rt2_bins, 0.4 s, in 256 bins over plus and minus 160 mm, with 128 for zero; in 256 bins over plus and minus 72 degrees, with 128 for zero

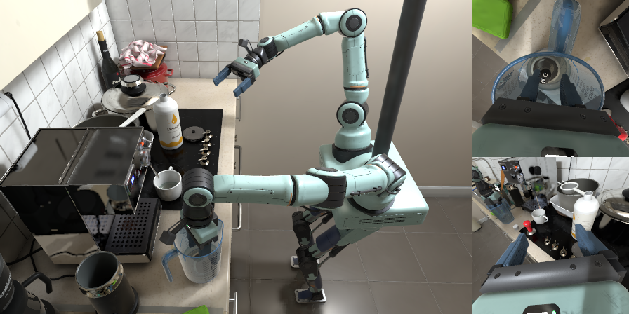R 432 -130 238, 66 67 -35, 71 -70 2, 94. L 483 419 78, 6 4 -100, 60 -80 1, 41. Camera 382 857 788, 1 -74 -67, -100 -2 0

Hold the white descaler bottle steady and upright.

0 172 143 95 125 131 111 0 128 128 128 128 128 128 144
